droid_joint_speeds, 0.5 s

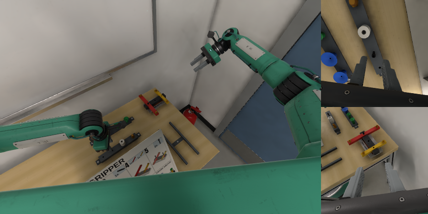R joints 67 36 -65 52 -61 84 -91, 727 -251 230, -11 76 -64, 99 15 1, 40. L joints 57 52 -91 127 -123 81 -10, 387 199 101, 0 0 -100, -100 -3 0, 28. Torso joints 802. Base. Camera 128 -8 742, 57 -6 -82, -10 -99 0

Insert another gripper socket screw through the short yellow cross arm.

[0.00, 0.00, 0.00, 0.00, 0.00, 0.00, 0.00, 0.64, -0.11, 0.00, -0.05, -0.12, -0.12, -0.13, -0.06, 0.74, 0.000, 0.000, 0.000, 0.000]
